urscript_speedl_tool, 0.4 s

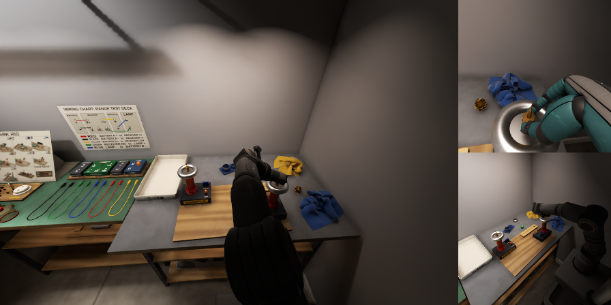R 201 450 454, 25 82 51, 89 0 -45, 2, tips 10 29 103, 14 50 105, 6 37 54. Base. Head -3 34. Camera 1512, 0 56 83, 100 0 0

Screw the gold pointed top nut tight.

speedl(in_tool([0.000, 0.000, 0.000, -0.22, -0.01, 0.30]), a=5)
rq_move(255)
set_thumb([0.002, 0.000, 0.002])
set_index([0.000, 0.000, 0.000])
set_middle([0.000, 0.000, 0.000])
set_base([0.000, 0.000, 0.000])
set_head([0.00, 0.00])
